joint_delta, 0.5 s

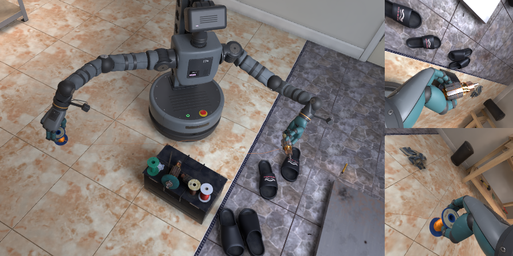R joints -16 98 29 51 77 -72 4, 335 -685 452, -16 -6 -99, 73 -67 -7, 28, tips 15 25 123, 24 70 125, 7 65 125, -10 43 55, -22 42 50. L joints 63 44 -20 53 86 -94 107, 578 279 438, 40 -91 -11, -6 -15 99, 34, tips 15 -22 124, 23 -73 125, 6 -70 125, -10 -43 56, -22 -42 51. Torso joints 114. Camera 1254 -508 1595, -57 26 -78, 29 95 11

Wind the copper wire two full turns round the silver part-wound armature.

R526492500533467474525485t502525493i498485496m499487494r500500500l500500500 L536484429512395529470485t504465488i498519495m500517493r500501500l501501501
